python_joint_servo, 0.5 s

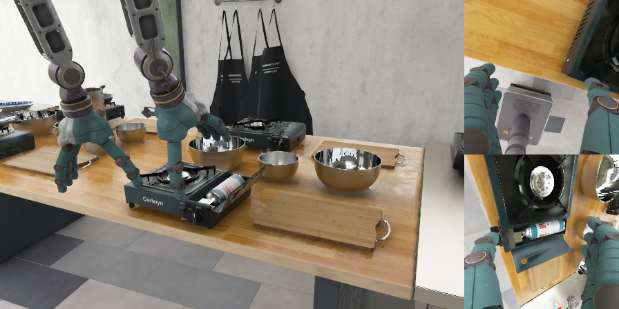R joints 0 44 -15 114 26 -11 -37, 754 -294 940, 47 -2 -88, 88 -4 47, 202, tips 0 -119 232, 37 117 235, 0 116 235, -37 116 235. L joints -35 63 -26 110 -3 7 131, 656 12 866, 20 2 -98, 29 -96 4, 202, tips 0 120 232, 37 -117 234, 0 -117 234, -37 -117 234. Torso joints 218. Camera -165 -869 1337, 84 42 -33, 44 -90 -2
right.servo_j([0.005, 0.775, -0.255, 1.994, 0.456, -0.188, -0.654])
right.gripper.move(0.202)
right.move_thumb(0.000, -0.119, 0.232)
right.move_index(0.037, 0.117, 0.235)
right.move_middle(0.000, 0.116, 0.235)
right.move_ring(-0.037, 0.116, 0.235)
left.servo_j([-0.609, 1.093, -0.462, 1.914, -0.057, 0.119, 2.283])
left.gripper.move(0.202)
left.move_thumb(0.000, 0.120, 0.232)
left.move_index(0.037, -0.117, 0.234)
left.move_middle(0.000, -0.117, 0.234)
left.move_ring(-0.037, -0.117, 0.234)
torso.move(0.218)

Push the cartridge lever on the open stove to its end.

right.servo_j([0.063, 0.812, -0.201, 1.977, 0.474, -0.222, -0.697])
right.move_index(0.037, 0.116, 0.235)
left.servo_j([-0.590, 1.137, -0.455, 1.908, -0.051, 0.076, 2.281])
